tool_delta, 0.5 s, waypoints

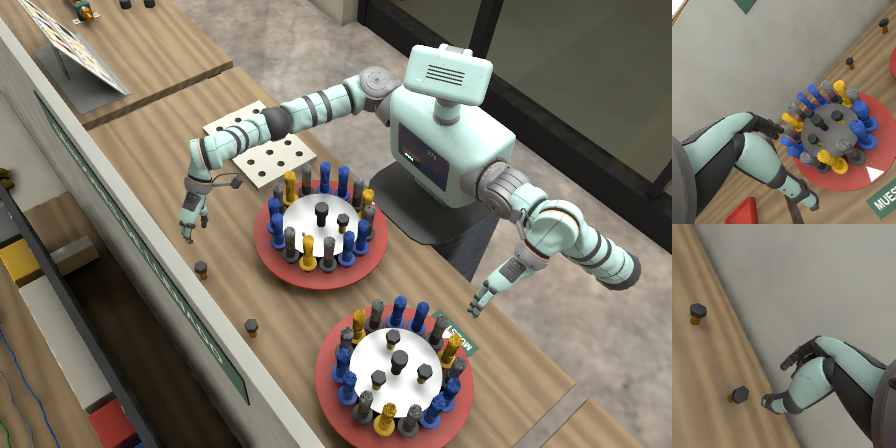R -285 1094 774, 0 100 1, -47 1 -88, 25, tips 12 13 104, 13 66 105, 6 36 62. L 350 962 541, 0 100 0, 78 0 63, 81, tips 13 10 103, 18 -89 104, 3 -90 105. Base. Camera 1291, 4 80 59, 100 -4 0

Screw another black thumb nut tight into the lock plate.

R493515613499500499501t500499500i500500500m500500500 L500500501 B500500500
